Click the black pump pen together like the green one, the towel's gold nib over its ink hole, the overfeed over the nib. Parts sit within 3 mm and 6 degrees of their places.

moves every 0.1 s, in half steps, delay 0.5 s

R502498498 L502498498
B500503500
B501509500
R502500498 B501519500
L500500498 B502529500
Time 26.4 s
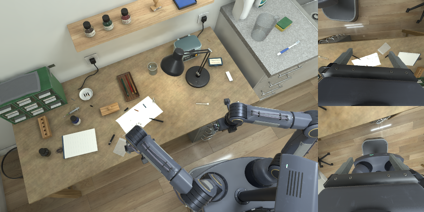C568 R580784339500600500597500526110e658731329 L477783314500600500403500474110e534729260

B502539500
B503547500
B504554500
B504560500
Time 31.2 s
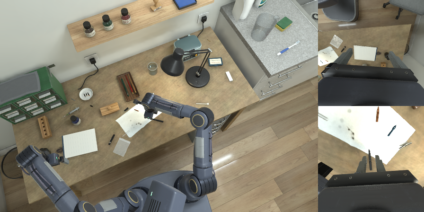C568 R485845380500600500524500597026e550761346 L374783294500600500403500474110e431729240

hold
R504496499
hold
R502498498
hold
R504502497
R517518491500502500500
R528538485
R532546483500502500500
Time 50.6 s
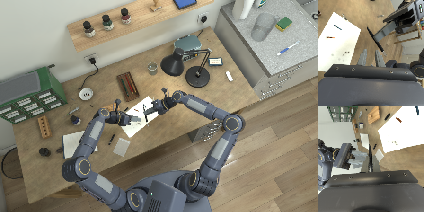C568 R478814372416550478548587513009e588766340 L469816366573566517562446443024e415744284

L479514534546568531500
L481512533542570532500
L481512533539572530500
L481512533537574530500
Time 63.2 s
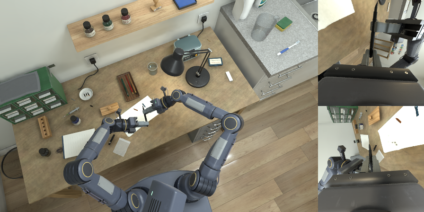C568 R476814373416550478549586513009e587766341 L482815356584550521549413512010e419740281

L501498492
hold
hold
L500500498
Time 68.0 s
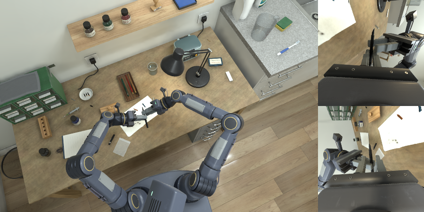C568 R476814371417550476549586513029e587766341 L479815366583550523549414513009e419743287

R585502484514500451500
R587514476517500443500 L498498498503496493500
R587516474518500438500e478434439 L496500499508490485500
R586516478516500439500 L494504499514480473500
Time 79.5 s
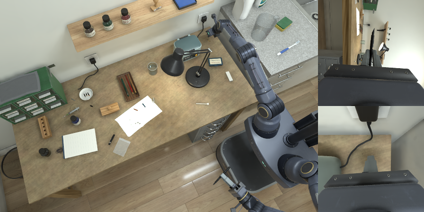C568 R587847539477588541587500549000e618770443 L579816288431500573500400500009e669760223

R500496498
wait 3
R507512491500502500500
R511528482
R513534480
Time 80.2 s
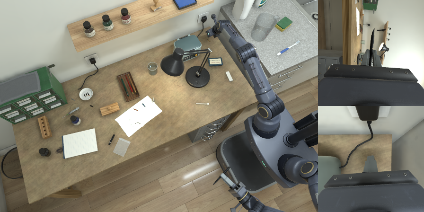C568 R586847539477588541587500549000e618770443 L579816288431500573500400500009e669760223

R511530482
R508518489
hold
R504498497
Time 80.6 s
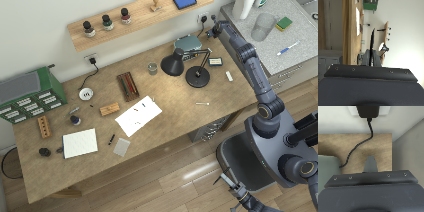C568 R587849538478588541587500549000e618770443 L579816288431500573500400500009e669760223

R502498498
hold
R502500500
R502504500
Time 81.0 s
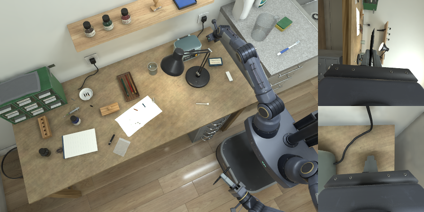C568 R588855535477588541587500549000e618769443 L579816288431500573500400500009e669760223

R502506500
R502506500
R504504499
R502498500
hold
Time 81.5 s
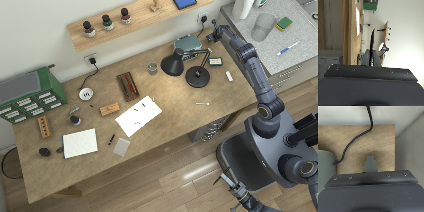C568 R588855535478588541587500549000e618769443 L579816288431500573500400500009e669760223

hold
hold
hold
hold
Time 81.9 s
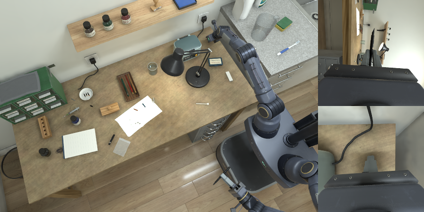C568 R588856535477588541587500549000e618769443 L579816288431500573500400500009e669760223

R504498497
R505500495
R510500486
R514500475
R519500469498500500500
R519500467
R519500469
R519500469
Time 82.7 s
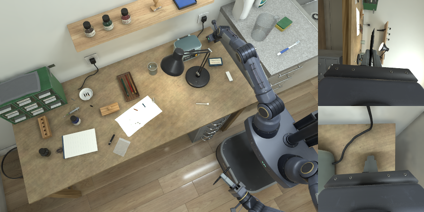C568 R588856535477588541587500549000e618769443 L579816288431500573500400500009e669760223

R521500468
R519498469
R519496469
R518496473
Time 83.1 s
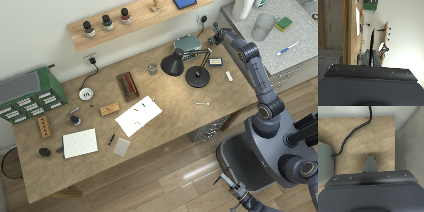C568 R592856529477588541587500549000e619764440 L579816288431500573500400500009e669760223

R514494484
R505490493
R502484498498502502500
R502478500494508503539
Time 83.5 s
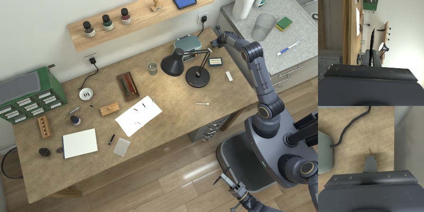C568 R595856523477588541587500549000e622758437 L579816288431500573500400500009e669760223

R506480501485526507500
R506486501475544508500
R509492503465562510500
R509494505461572508500
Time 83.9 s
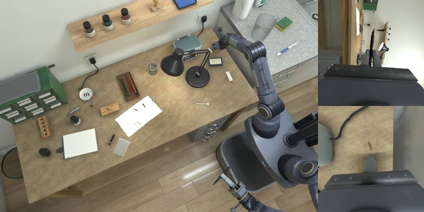C568 R597855519477588541587500549000e623755435 L579816288431500573500400500009e669760223

R511496504462578506500
R511496504464580504500
R513496504467580499500
R513496504469576495500
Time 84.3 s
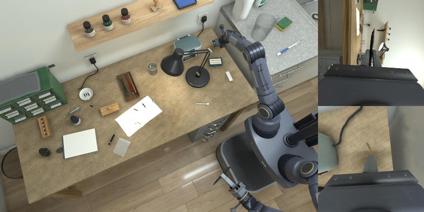C568 R598852519480592535594508532000e621756434 L579816288431500573500400500009e669760223

R511496502477562494500
R509496503485546494500
R506496501491524497500
hold
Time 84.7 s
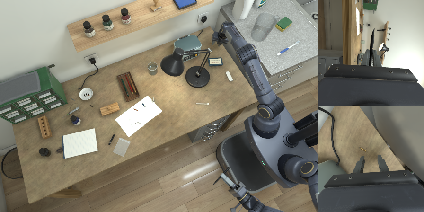C568 R600851520491598517596513475039e615765438 L579816288431500573500400500009e669760223

hold
hold
R482506511502502500536
R467516522
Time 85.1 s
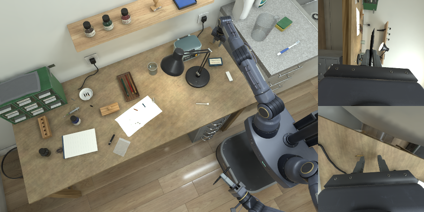C568 R601851521499600502575502434039e614776445 L579816288431500573500400500009e669760223

R472526517500502500500
R489528508
R496522503
R500516502
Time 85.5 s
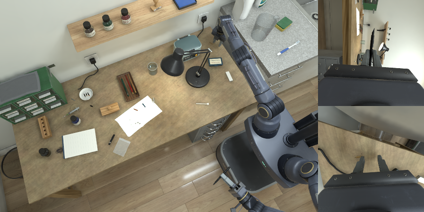C568 R602851521500600500573500431039e615777445 L579816288431500573500400500009e669760223

R502508500
hold
hold
hold
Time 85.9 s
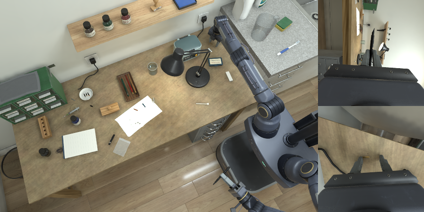C568 R596855525500600500572500430057e615786449 L579816288431500573500400500009e669760223

hold
R502500500
R502498500500500502460
R502498500500500502460
R502498500500500500460
hold
R502498500500502500460
hold
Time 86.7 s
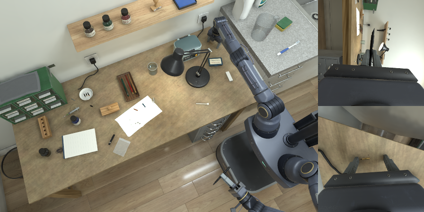C568 R596857525500600500572500430075e615788450 L579816288431500573500400500009e669760223

hold
hold
hold
hold
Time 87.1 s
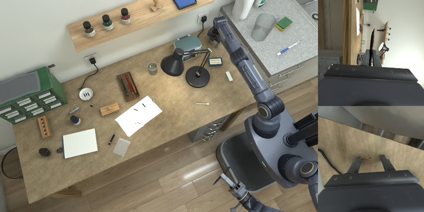C568 R596857525500600500572500430061e615788450 L579816288431500573500400500009e669760223

R502496500
R502486500
R503472495
R507454483500498502500
R511444466500496500500
R516442439502494500500
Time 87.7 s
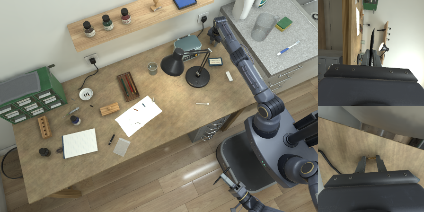C568 R596857525500600500571500430031e615788450 L579816288431500573500400500009e669760223

R523448415502492500500
R532450398500490500500
R537456391498490500500
R539464388498490500500
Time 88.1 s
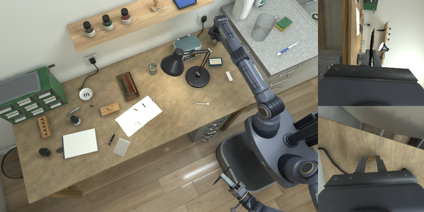C568 R596853524500600500571500430031e615784448 L579816288431500573500400500009e669760223

R540470386500490498500
R540472384500490498500
R540472382498488498500
R531472379498488500500
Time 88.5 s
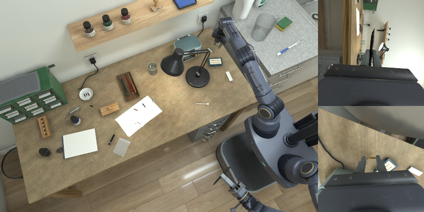C568 R601841507499600501575501434031e613760433 L579816288431500573500400500009e669760223

R521474381498488500500
R507476379500488498500
R495476381500486498500
R481476382500486500500
